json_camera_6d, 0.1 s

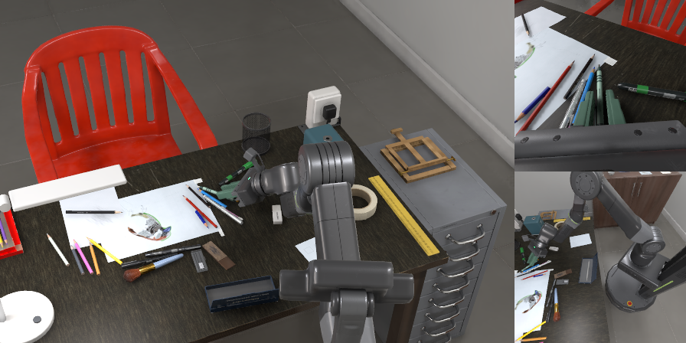R -88 54 2014, -76 18 62, 43 -59 69, 17. Camera 2129, 3 -76 -65
{"arm": {"position": [-0.088, 0.054, 2.014], "rotation": [-0.486, -0.791, -0.373, 0.426, -0.587, 0.689], "gripper": 0.017}}

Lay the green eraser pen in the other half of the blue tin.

{"arm": {"position": [-0.091, 0.054, 2.015], "rotation": [-0.485, -0.791, -0.373, 0.427, -0.586, 0.689], "gripper": 0.017}}
